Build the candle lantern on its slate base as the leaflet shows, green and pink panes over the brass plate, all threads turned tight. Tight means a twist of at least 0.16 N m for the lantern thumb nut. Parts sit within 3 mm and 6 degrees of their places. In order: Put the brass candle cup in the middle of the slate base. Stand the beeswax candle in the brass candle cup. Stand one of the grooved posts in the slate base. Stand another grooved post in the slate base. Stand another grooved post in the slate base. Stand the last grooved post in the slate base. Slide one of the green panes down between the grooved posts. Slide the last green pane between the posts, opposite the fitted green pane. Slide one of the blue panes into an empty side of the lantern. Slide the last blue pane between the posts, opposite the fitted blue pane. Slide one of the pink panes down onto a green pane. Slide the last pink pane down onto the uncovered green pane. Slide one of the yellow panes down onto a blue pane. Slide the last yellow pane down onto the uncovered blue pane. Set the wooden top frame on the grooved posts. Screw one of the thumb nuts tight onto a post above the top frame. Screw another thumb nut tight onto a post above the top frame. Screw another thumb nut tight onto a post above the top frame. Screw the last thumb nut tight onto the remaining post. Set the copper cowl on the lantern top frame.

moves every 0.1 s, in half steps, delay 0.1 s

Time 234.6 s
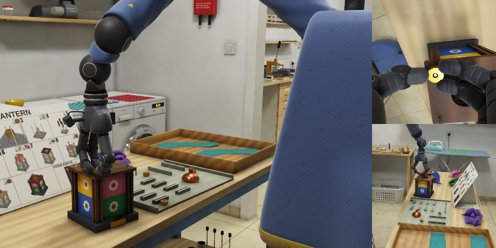C511 R446588533499600499451501587011t500481658i515515659m485515659e522432582

R500498497501606502500
R500498497502606499500t500506497
R500498497502604499500e486536534
R500498497500604500500
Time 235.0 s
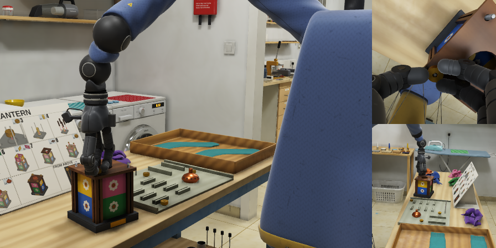C511 R445588533499600499524501597010t500481658i515514660m485514660e520439591

R500498497500604500500e491536533
R502498499500606500500
R500498497502604499500
R500498497502604499500
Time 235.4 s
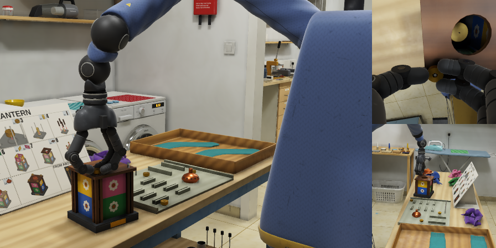C511 R445588534499600499578501562010t500481658i515514660m485514660e518445598

R502498499502604499500e489538527
R502498499500604500500
R502498499500606500500e490536526
R502498499500606500500
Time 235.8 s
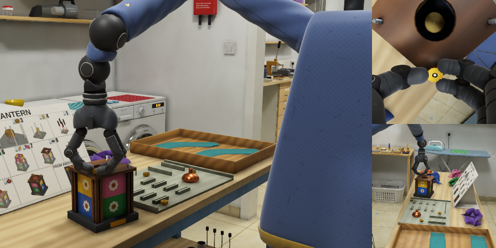C511 R445588534499600499598500483010t500481658i515514660m485514660e517453605

R502498496502600499500
R503498497502594499500
R503498497500592500500e496518508
R503498497500596500500
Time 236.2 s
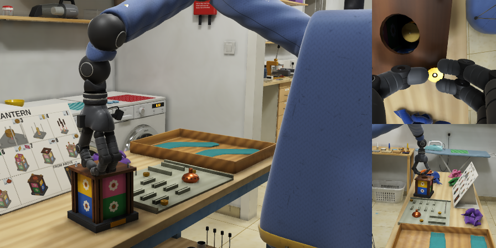C511 R445588534499600499562500422010t500481658i515514660m485514660e515461610

R503498497500600500500e495522509
R502498496500602500500
R502498496500600500500
R502498496500600500500e493534516
